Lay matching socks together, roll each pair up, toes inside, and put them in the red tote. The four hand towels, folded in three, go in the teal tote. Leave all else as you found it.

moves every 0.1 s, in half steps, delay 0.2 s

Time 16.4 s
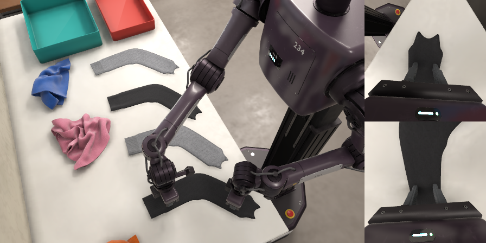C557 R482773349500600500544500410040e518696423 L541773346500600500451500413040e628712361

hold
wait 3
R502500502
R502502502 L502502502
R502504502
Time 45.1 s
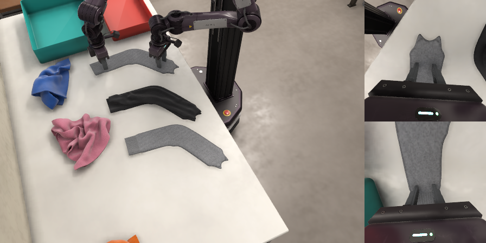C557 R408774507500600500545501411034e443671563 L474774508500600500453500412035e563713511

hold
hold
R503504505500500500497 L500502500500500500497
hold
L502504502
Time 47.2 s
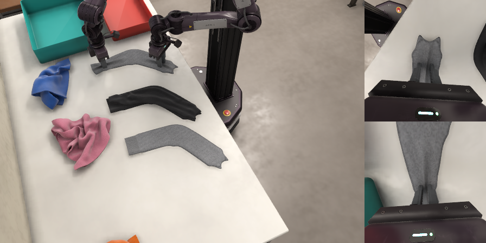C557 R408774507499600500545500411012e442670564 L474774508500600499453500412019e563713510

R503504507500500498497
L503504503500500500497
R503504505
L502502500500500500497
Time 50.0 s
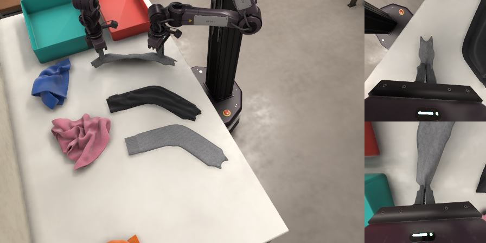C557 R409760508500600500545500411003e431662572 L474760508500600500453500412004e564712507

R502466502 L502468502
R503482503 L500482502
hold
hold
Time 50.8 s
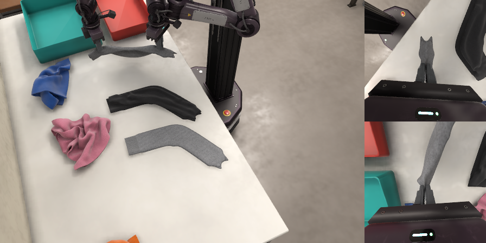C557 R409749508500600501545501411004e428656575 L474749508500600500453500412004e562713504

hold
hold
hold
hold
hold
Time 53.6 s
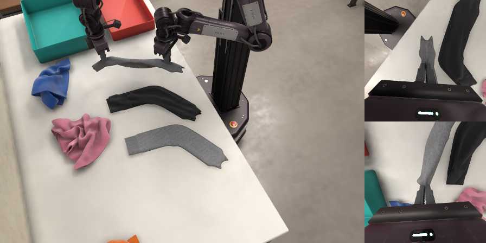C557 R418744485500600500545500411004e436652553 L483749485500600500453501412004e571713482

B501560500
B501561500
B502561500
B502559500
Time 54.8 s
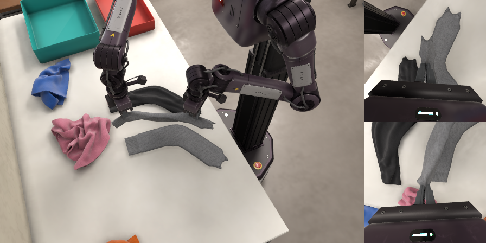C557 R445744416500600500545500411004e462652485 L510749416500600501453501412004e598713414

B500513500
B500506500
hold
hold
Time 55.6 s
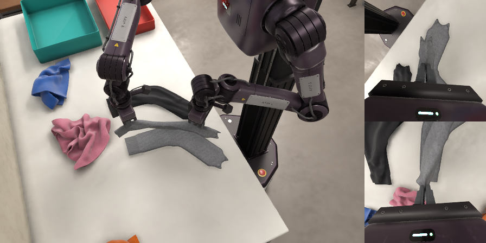C557 R448744408500600500545500411004e466652476 L513749408500600500453500412004e601713404

hold
hold
hold
hold
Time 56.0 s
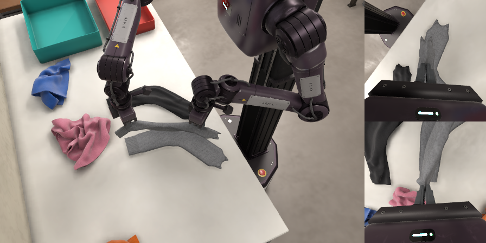C557 R448744407500600500545500411004e466652476 L513749407500600501453501412004e602713405

hold
hold
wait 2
R509504516500502500500 L505500505500502500500
R516510532500506500500 L508502508500504500500
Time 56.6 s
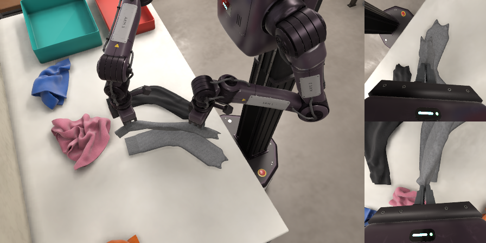C557 R448744408500600500545500411004e466652476 L513749407500600501453501412004e602713404

R522516548500510500500 L512506513498508500500
R527520555500512500500 L515508514498510500500
R526522549500514500500 L514510509500510502500
R521522537500514500500 L511512506500510502500
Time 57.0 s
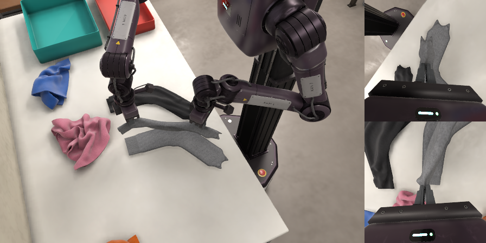C557 R451746413500600500541500409004e463654482 L515750408500600500450500414004e603712404

R512522519500510498500 L508514502500508500500
R505524505500508500500 L505516497500506500500
R504524493 L504518493500504500500
R503526484 L505520487
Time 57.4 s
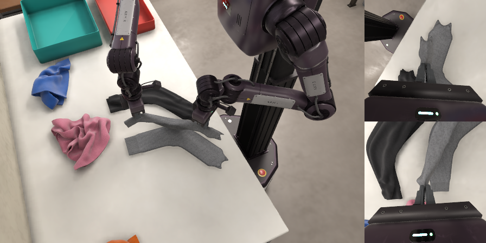C557 R455751421500600500532500405004e460658490 L517753410500600500444500417004e606711404

R502524480 L506522481500502500500
R503524476 L508524475
R504524472498502500500 L508526473498502502500
R503522470 L508526473
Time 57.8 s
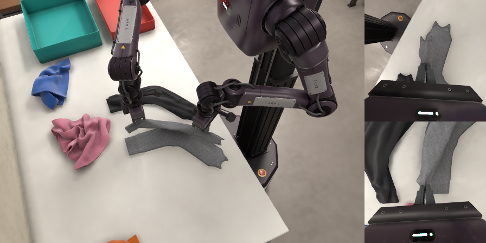C557 R455758417500600500530500405004e463662484 L518758406500600500442500419004e608710409

R502522472 L506524475500502500500
R502522474 L506522475500502500500
R499520477 L505520479
R500518482500502500500 L502520480498502500500
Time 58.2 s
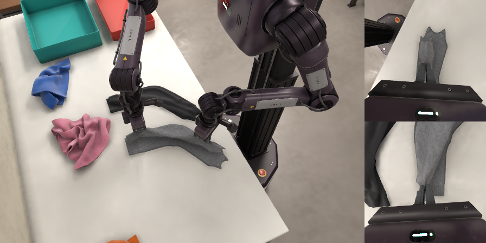C557 R456763411500600500530500405004e467664478 L519763400500600500441500420004e609710413

R501516484 L501518484
R501516488 L501516488
R501518496 L501516494
R500518502500500502500 L500516502
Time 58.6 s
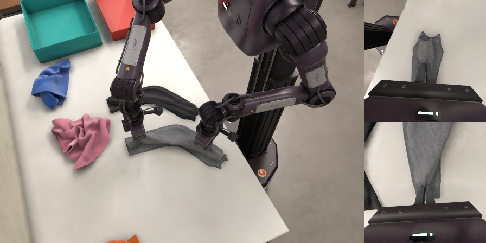C557 R455767406500600500529500404004e473667471 L520768395500600500440500420004e607710417

R499514504 L501512506
R501510504 L501508504
hold
hold
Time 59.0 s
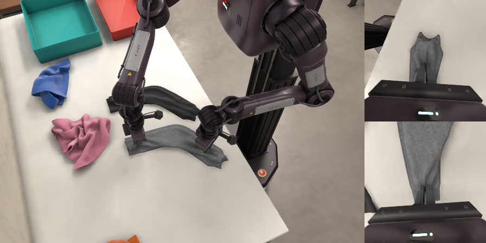C557 R455772406500600500529500404004e476669468 L519772395500600500440500420004e607710418

R501498504 L501498504
hold
hold
hold
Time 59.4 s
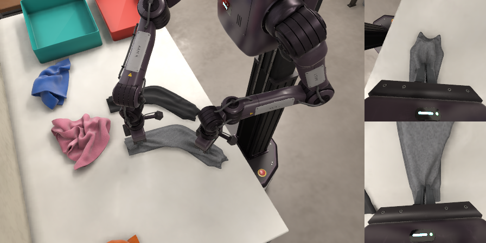C557 R455772406500600500529500404004e476670468 L520772395500600500440500420004e607710418

R503502503 L502504500
R503506503 L502508500
hold
R502500502
hold
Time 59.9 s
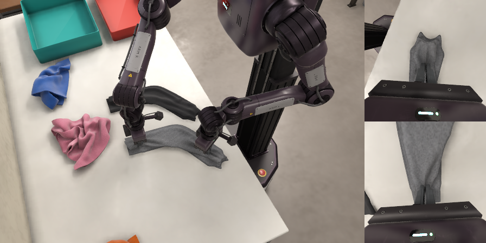C557 R455773406500600500529500404004e477670468 L520773395500600500440500420004e607710418

hold
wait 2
R501500504500500500534 L500500502500500500534
hold
hold
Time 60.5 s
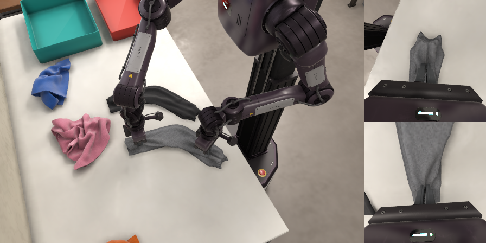C557 R455773406500600500529500404004e477670468 L520773395500600500440500420004e607710418

hold
hold
hold
hold
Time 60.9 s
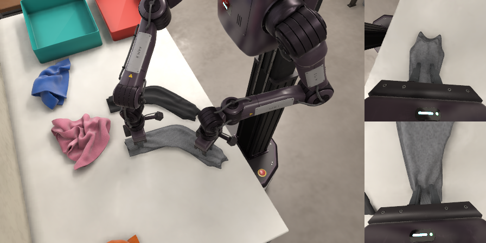C557 R455773406500600500529500404028e477670468 L519773395500600500440500420031e607711418

hold
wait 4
R502460502 L500460500
R502422502e462454522 L498422500
R502408502e463442521 L498408502
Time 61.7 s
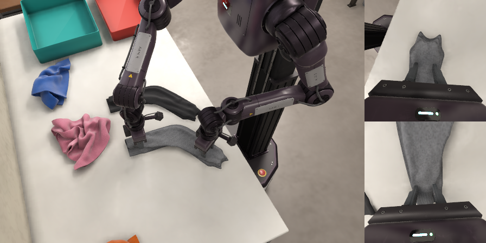C557 R455773406500600500529500404038e477670468 L520773395500600500440500420038e607711418

R503416505e474454517 L498416502
R501446504 L498446502
L500482502
R502498502
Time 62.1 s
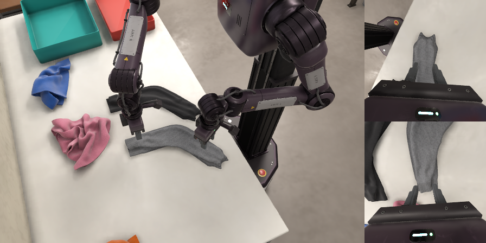C557 R455754406499600500529500404038e469660473 L519754394500600500440499420038e607711415

hold
L502498502
R502488502e503492497 L502488502e497492497
R502472502e503476497 L502474502e497476497
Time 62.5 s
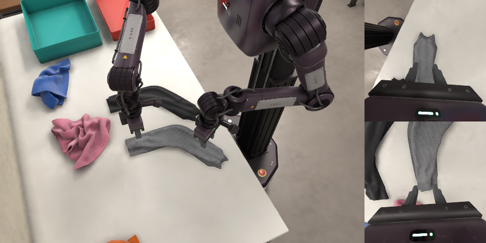C557 R455754406500600500529500404038e469659474 L519754394500600500440500420038e606711414

R502458502e500462498 L502460502e496464499
R502450502e500456500 L502450502e494462499
R501450504e500456498 L502450502e494462499
R501456504e500458498 L502456502e494462499
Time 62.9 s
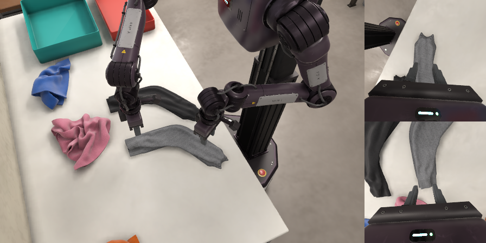C557 R455747406500600500529500404038e468654474 L519747394500600500440500420038e606706414

R502460502e503462497 L502458502e496462499
R502468502e505466495 L502468502e496462501
R502482502e505478495 L502484502e497472503
Le496490501
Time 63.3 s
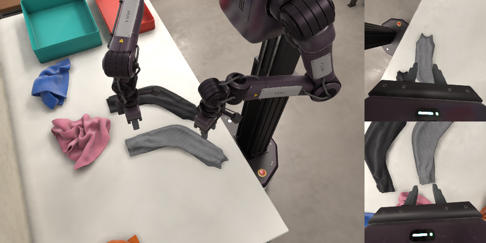C557 R455737406500600500529500404038e468644474 L519737394500600500440500420038e606697413

hold
hold
L500496502
R503498505498500500522 L502498502500500500503
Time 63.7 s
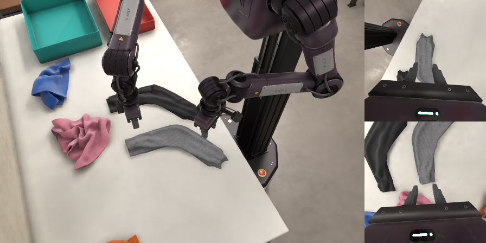C557 R455736406500600500529500404038e469641473 L519736394500600500440500420038e606694414

R505498505497502497500 L502500502500496500500
R508498508493506492500 L502502502500490500500
R514498511486512489500 L502504502500484500500
R519498514481516486500 L503508503500480500500
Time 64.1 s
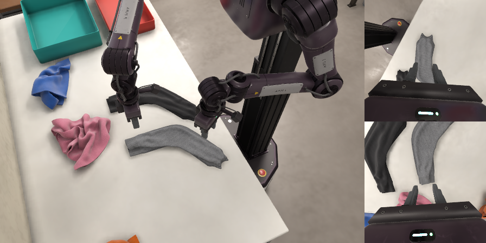C557 R456736406501600498528498404042e468642475 L519736394500600500442500419038e606694414

R521498515480518481500 L503510503500478500500
R521498515480518481500 L503510503500476502500
R522500513480518481500 L504510501500476502500
R520498513479518483500e495542569 L504510501500476500500
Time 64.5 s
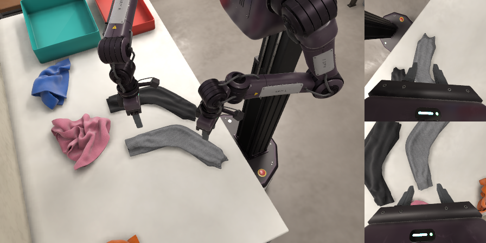C557 R459736408512598484515482403060e462645487 L519738394500600500455500411041e606693414

R520498513479518483500e505552571 L502510500500476500500
R518500512480518481500e512552568 L502510500500476500500
R518498512480518481500e516548565 L503512503500476500500
R519498514479518483500e523550562 L503512503500476500500
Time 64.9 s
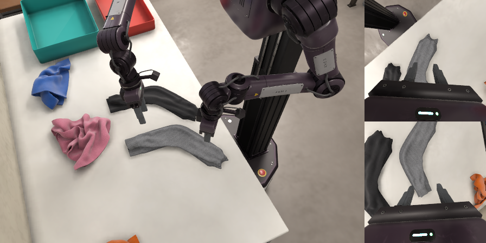C557 R463736411522592467498467406060e461654503 L519741394500600500473500404041e607693413

R520498513479518483500e526544561 L504512501498478500500
R518500512479518483500 L504514499500478500500
R518498512479518483500 L502514498500476500500
R518498512480518481500e536540553 L502512500500476500500
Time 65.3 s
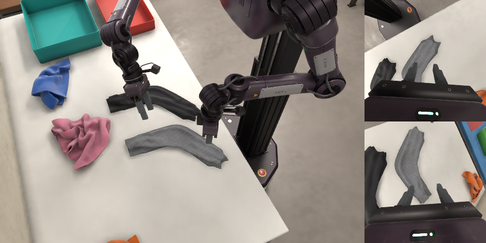C557 R467736413528582450479454413060e465664517 L520744394500600500490500401041e608693412

R518498512480518481500e541540548 L502512500500476500500
R518500512479518483500 L504514501500476500500
R515498514479518483500 L504514501500476502500
R517498514479518483500 L504516501500476500500
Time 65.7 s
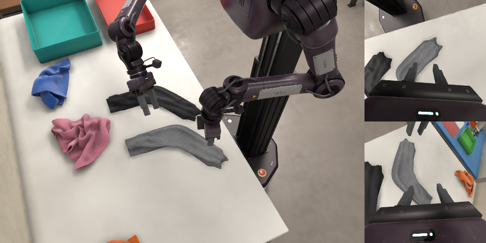C557 R470736416530569434461446425060e473672529 L520747394500600500509500400041e607693413

R516498512479518483500 L502516500500478500500
R516500512479518483500 L500514500500478500500
R515500514477518483500 L502514498500476500500
R515500514479518483500 L502516498500476502500
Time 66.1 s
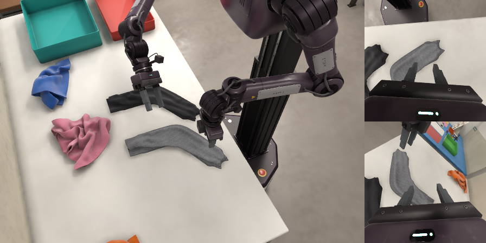C557 R473736419528554421444442441060e481677540 L520751394500600500526500404041e607693414

R515498514479518483500 L504516501500476500500
R515498514479518483500 L504516501500476500500
R515498514480518481500e553524518 L502516498500476500500
R513498513479518483500e561528513 L502516500500476500500
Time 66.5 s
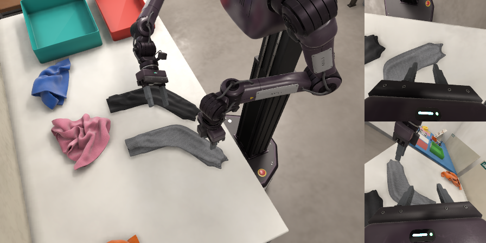C557 R476736422523537410429442459060e490680547 L520755394500600500544500410041e606694416

R515500514479518483500e563528510 L502516500500476500500
R513500515479518483500e565526504 L502516500500478500500
R513500515479518483500e566524500 L502516498500478500500
R513500515479518483500e564522496 L502516498500480502500
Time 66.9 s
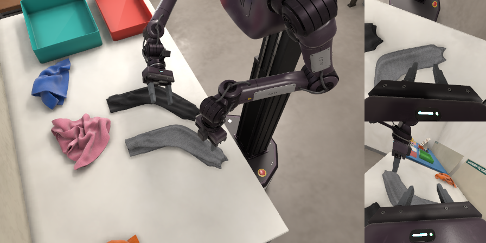C557 R479736425514520403417448478060e502685551 L520758394500600500560500420041e604694418

R513502515479518483500e565522492 L502518500500484502500
R513504517479518483500e566520488 L502518500500488500500
R513504517480518481500e565516484 L500518500500490500500
R513504515480518481500e562514479 L500520500500490500500
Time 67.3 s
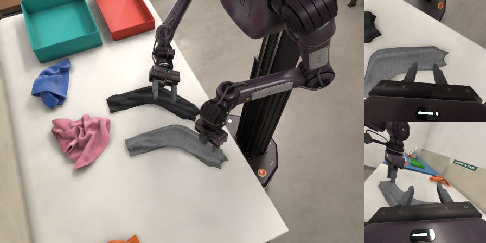C557 R481736429502504400409458497060e517690551 L521762394500600500570501429041e603694422

R513506517481518484500e558514476 L500520500500490500500
R513508517481518484500e552510477 L502520498500490500500
R509506514483516486500e539508480 L502518498500492500500
R508504512486512491500e528506484 L502514500500494500500
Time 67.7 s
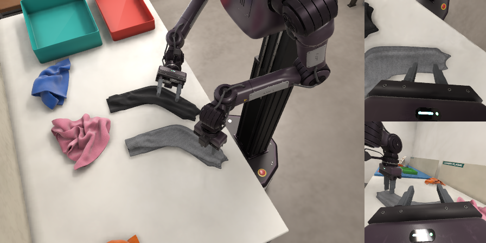C557 R484738433487489401405471515060e531693547 L520767394500600500576500434041e600695425

R505502507493506494500e517504489 L502506500
R502500500
hold
L502500500
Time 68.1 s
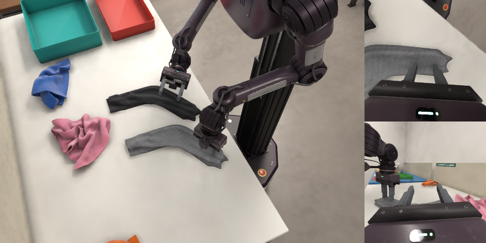C557 R485738435479483404405480524060e538695544 L520769394500600501578500437041e598695428

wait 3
R503498497
hold
L502500498
hold
